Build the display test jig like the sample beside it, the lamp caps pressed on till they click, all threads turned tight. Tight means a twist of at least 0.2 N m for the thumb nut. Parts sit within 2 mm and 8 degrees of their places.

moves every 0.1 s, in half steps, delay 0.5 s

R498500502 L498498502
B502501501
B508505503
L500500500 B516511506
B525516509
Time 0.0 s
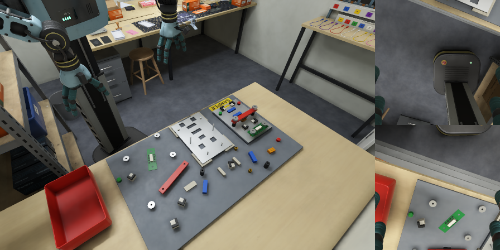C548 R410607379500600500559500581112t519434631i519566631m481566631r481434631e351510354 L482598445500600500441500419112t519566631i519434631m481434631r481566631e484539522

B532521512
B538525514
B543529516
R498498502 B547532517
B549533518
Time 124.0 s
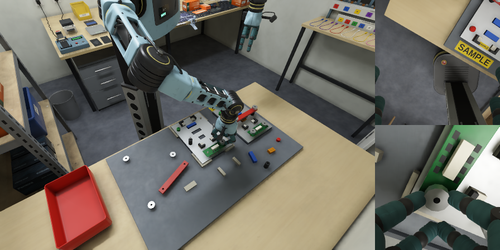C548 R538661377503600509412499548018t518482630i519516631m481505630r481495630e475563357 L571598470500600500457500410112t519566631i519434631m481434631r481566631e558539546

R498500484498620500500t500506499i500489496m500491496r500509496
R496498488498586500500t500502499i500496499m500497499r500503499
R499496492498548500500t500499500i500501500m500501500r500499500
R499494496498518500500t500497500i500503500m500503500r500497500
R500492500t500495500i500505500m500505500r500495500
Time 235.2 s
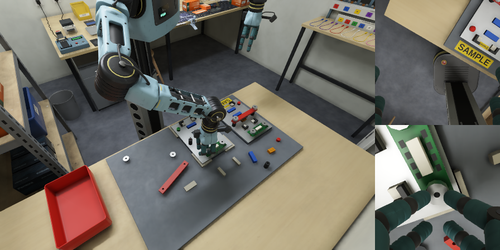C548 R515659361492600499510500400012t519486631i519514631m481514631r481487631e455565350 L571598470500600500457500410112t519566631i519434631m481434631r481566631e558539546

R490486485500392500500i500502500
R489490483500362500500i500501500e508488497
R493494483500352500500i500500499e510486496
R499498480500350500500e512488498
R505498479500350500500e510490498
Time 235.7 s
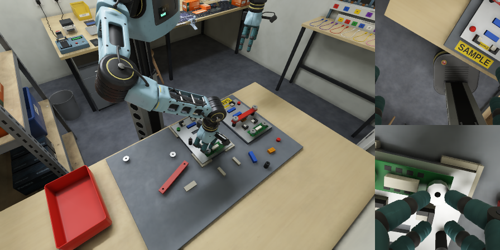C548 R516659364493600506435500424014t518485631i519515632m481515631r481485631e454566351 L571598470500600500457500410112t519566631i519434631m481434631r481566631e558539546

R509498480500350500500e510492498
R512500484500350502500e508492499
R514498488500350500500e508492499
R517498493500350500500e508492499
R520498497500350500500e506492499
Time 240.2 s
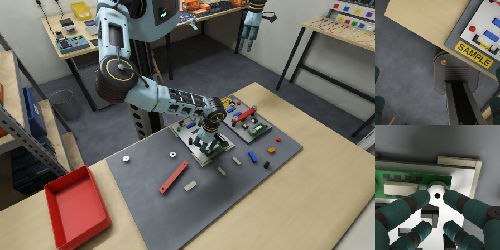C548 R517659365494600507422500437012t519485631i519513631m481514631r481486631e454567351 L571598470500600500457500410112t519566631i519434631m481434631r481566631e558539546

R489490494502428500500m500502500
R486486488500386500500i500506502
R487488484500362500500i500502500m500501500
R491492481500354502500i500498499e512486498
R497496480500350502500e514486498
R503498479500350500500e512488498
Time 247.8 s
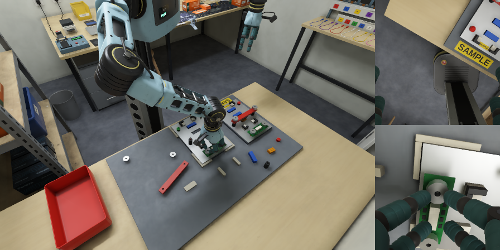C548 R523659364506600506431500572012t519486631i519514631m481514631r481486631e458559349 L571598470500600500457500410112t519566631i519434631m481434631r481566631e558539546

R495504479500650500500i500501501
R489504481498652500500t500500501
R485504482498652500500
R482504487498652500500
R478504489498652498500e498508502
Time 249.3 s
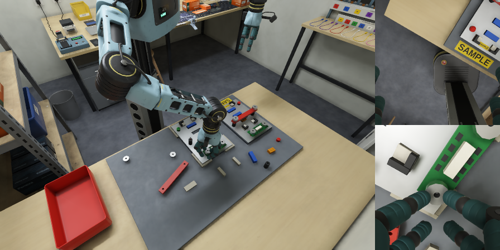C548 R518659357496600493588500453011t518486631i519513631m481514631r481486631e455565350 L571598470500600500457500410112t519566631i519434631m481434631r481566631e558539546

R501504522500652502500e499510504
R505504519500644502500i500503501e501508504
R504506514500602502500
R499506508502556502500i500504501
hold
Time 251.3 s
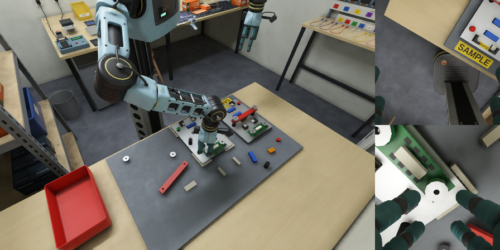C548 R515658361491600500500500400033t519476631i519525632m481522631r481478631e453565350 L571598470500600500457500410112t519566631i519434631m481434631r481566631e558539546

R515500496500384500500
R510506498500426500500
R502514500
R498520500
R498520500t500505500i500495500m500494500r500506500
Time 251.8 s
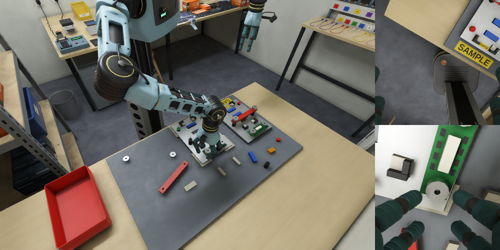C548 R517658357495600493585500447030t519477631i519523631m481522631r481478631e454564350 L571598470500600500457500410112t519566631i519434631m481434631r481566631e558539546

R498514502
R498508502t500505500i500495500
Rt500505500i500495500m500494500r500506500
Rt499500500i500500499m500494500r500506500
Rm500494500r500506500
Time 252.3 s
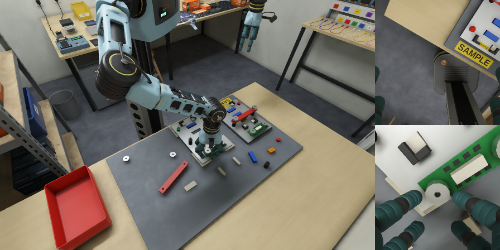C548 R519660357499600492600500497029t519477631i519523631m481522631r481478631e456564350 L571598470500600500457500410112t519566631i519434631m481434631r481566631e558539546

Rm500494500r500506500
Rm500494500r500506500
Ri500501501m500494500r500506500
Rm500494500r500506500
Rt500512496i500484495m500485492r500515492
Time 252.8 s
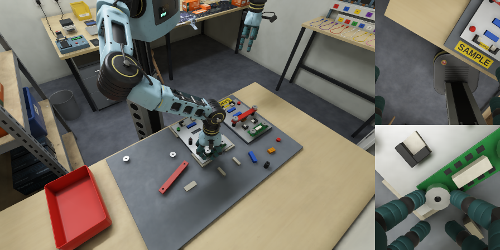C548 R519662357499600492600500497021t519482632i519519632m481515631r481485631e456564351 L571598470500600500457500410112t519566631i519434631m481434631r481566631e558539546

Rt501523490i500468484m500471480r500529480
Rt501531483i500458472m500461466r500539466
Rm500463468r500537468
R498498502500504500500t500528484
R498496502500512500500
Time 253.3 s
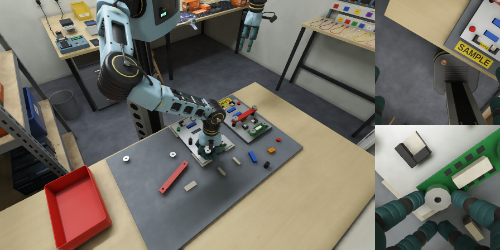C548 R519662357499600492600500497024t518481631i519521631m481507632r481493632e456565351 L571598470500600500457500410112t519566631i519434631m481434631r481566631e558539546

R496496503500532500500
R492496503500558500500
R489498506498580500500
R487498506498592500500
R489496508500596500500e502504502
R489496510500598500500e500500500
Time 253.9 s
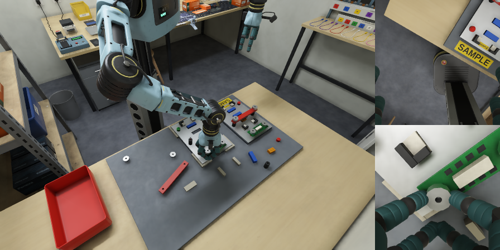C548 R519662357499600492600500495017t519485630i519518630m481505630r481495630e456565351 L571598470500600500457500410112t519566631i519434631m481434631r481566631e558539546

R491496507500582500500
R495496505500552500500
hold
hold
hold
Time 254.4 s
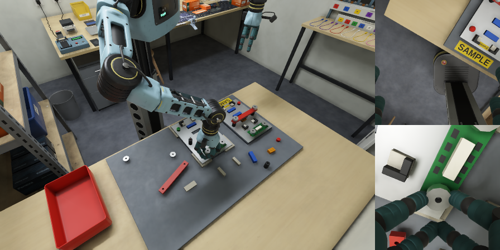C548 R517662358495600493584500445017t518485630i519518630m481505630r481495630e456566351 L571598470500600500457500410112t519566631i519434631m481434631r481566631e558539546

hold
R498498502500524500500
R497498505498548500500
R495496509498564498500
R495496509500566498500
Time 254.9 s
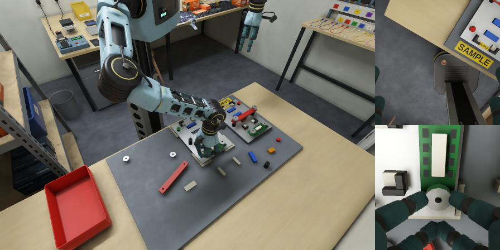C548 R516662359492600495559501419017t518484630i519518630m481505630r481495630e456566351 L571598470500600500457500410112t519566631i519434631m481434631r481566631e558539546

R497498505500550500500
R498496502500528500500
hold
hold
hold
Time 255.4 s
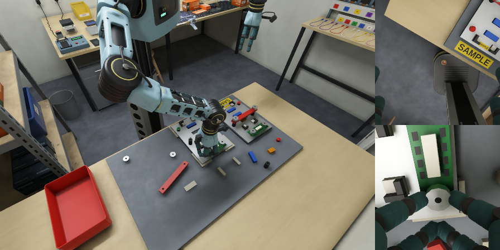C548 R515662360491600496542500409017t518484630i519518630m481505630r481495630e455567351 L571598470500600500457500410112t519566631i519434631m481434631r481566631e558539546

Rt501522489i500468482m500470478r500530478
Rt500508497i500488495m500489494r500511494
Rt500499500i500501500m500501500r500499500
Rt500497500i500503500m500503500r500497500
R498496500t501496500i500505500m500505500r500495500
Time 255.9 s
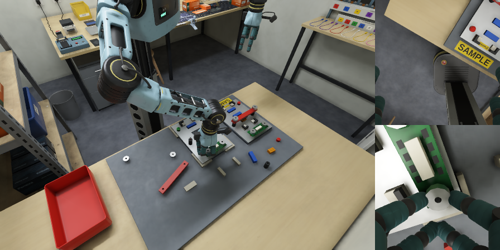C548 R515662360491600498522500402018t517484630i519518630m481505630r481495630e455568351 L571598470500600500457500410112t519566631i519434631m481434631r481566631e558539546

Rt501492500i500510500m500516500r500484500
Rt501491500i500507500
Rt501495500i500501500
Rt501501500m500506500r500494500
R498490502t501504500r500497500 L497502507500498500500t500488500i500512500m500512500r500488500
R498474502 L496508515500494500500
R493446509m500501500 L496528537500486502500t500489500i500512500m500512500r500488500
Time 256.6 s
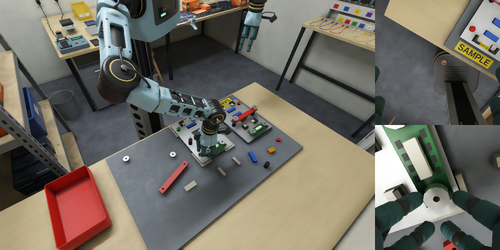C548 R515662360491600498521500402032t518477631i519524631m481514631r481486631e455567351 L571598470500600500457500410112t519566631i519434631m481434631r481566631e558539546

R482412525 L495552570501472504500t500489499i500510499m500510499r500490499
R460386555 L492578601503460506500t500489500i500511500m500511500r500489500
R436374593e441446483 L489594625503450506500t500489500i500511500m500511500r500489500
R422380609 L487602638503444506500t500488500i500512500m500512500r500488500
R424398607 L488606642501442506500t500488500i500512500m500512500r500488500
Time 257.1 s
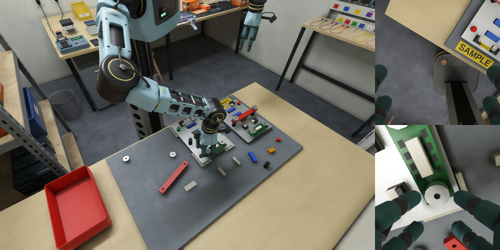C548 R515659360491600498521500402031t519476631i519524631m481523631r481477631e454567351 L571599471500600500459500409096t519556631i519443632m481443632r481557632e558540546

R440428582 L490606639501442506500t500488500i500511500m500511500r500489500
R463460548 L491604633501444506500t500490500i500512500m500512500r500488500
L491588613501454506500t500495500i500505500m500505500r500495500
R493496507 L493564582501466504500t500496500i500505500m500505500r500495500
L494536550500480502500t500497499i500504499m500504499r500496499
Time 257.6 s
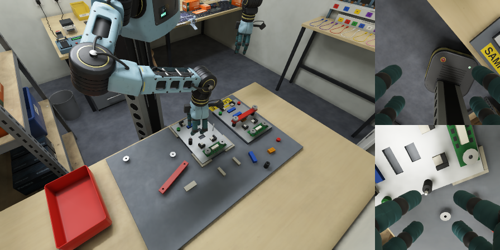C548 R505636375492600498521499402031t519477631i519524631m481524631r481477631e443557347 L569617493496600500490500401066t519540631i519458631m481458631r481542631e549545562

L496516525t500491498i500514497m500514497r500486497
L497504509502496500500t500497499i500505499m500505499r500495499
Lt500502500i500500501m500500501r500500501
L498500500t500504501
Lt500503501i500496501m500496501r500504501
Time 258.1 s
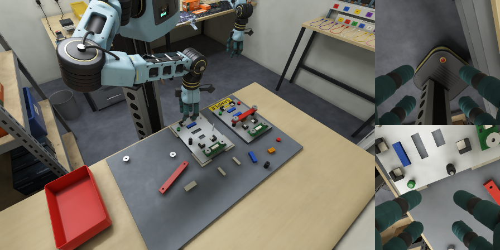C548 R499629383491600498521500402031t519477631i519524631m481524631r481477631e439555347 L567636517491600498524500403043t519529631i519469631m481469631r481531631e535548576

R498498500
hold
L496498501
hold
L496498501
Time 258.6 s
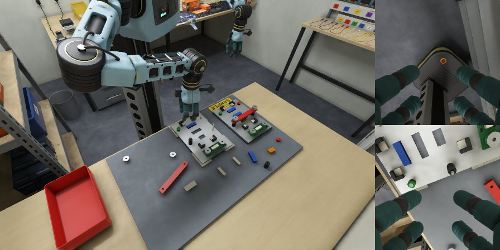C548 R499629383491600498521500402031t519477631i519524631m481524631r481477631e439555347 L567637519491600498527500404038t519527631i519473631m481473631r481527631e534548577

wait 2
B499500496
B496501484
B492503467
B489505452
B487506441
L496498501 B485507436
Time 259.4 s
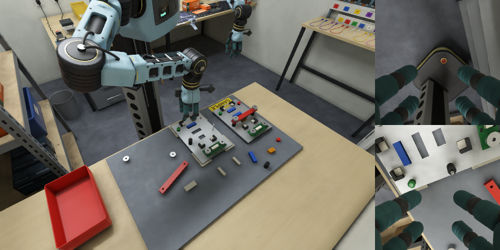C548 R498629383491600498521500402031t519477631i519524631m481524631r481477631e439555347 L566637519491600498527500404039t519527631i519472631m481472631r481528631e533548577

B485507435
B486506441
B489505451
B492504465
B496502481
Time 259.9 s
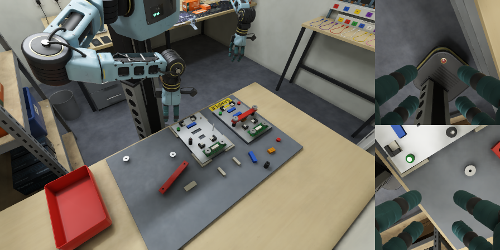C548 R479629381491600500505500400031t519477631i519524631m481524631r481477631e418555354 L568637504491600499510500401039t519527631i519472631m481472631r481528631e543548569

B499500493
B501500492
B502500483
B502501472
B503501463
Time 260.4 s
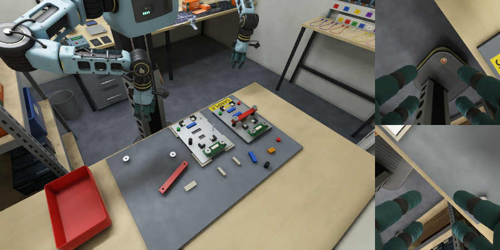C548 R457629383491600501486500401031t519477631i519524631m481524631r481477631e390555369 L567637488491600501492500400039t519527631i519472631m481472631r481528631e556548554

B504501455
B504501448
B504502441
B505502435
B506502430
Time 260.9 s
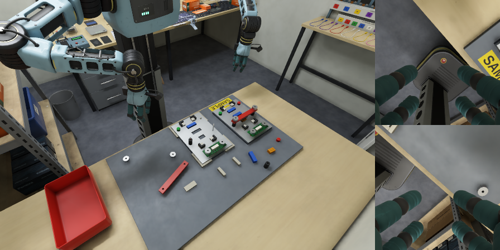C548 R451629382491600502480500402031t519477631i519524631m481524631r481477631e384555373 L568637479491600502485500401039t519527631i519472631m481472631r481528631e561548548

B507502426
B507502423
B507502421
B506501420
B506501420
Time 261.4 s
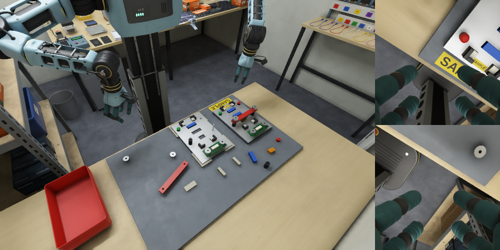C548 R430629383492600504459500409031t519477631i519524631m481524631r481477631e363555387 L566637451492600504464500407039t519527631i519472631m481472631r481528631e573548521

B506502421
B507502423
B506502427
B506502431
B505502437
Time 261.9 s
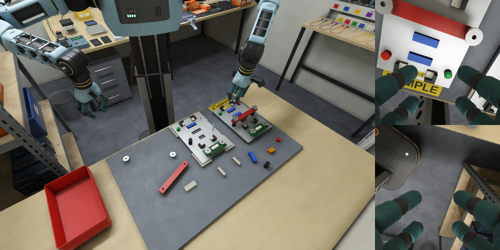C548 R403629390493600506433500425031t519477631i519524631m481524631r481477631e341555413 L553637415493600506438500422039t519527631i519472631m481472631r481528631e581548480

B505501443
B504501450
B503501457
B503501465
B502501474
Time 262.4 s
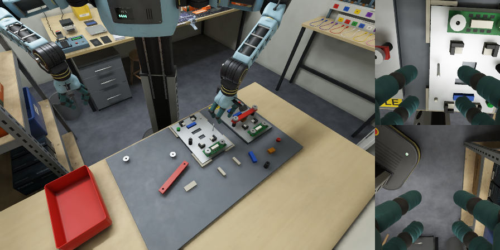C548 R381629403495600508415500447031t519477631i519524631m481524631r481477631e328555444 L532637386495600508418500442039t519527631i519472631m481472631r481528631e576548440

B501501484
B501500493
hold
hold
hold
